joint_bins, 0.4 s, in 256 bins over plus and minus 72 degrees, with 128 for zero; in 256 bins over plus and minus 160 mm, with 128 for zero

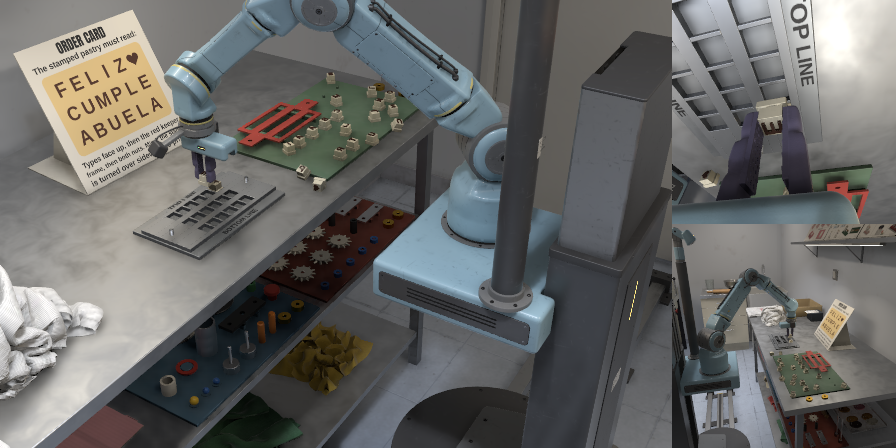R joints -41 41 -25 96 8 55 81, 557 225 914, 1 0 -100, 100 1 1, 17. Torso joints 503. Base. Camera -457 1304 1739, 46 -70 -55, -84 -54 -1

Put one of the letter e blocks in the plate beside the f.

129 129 129 129 129 126 128 35 128 128 128 128
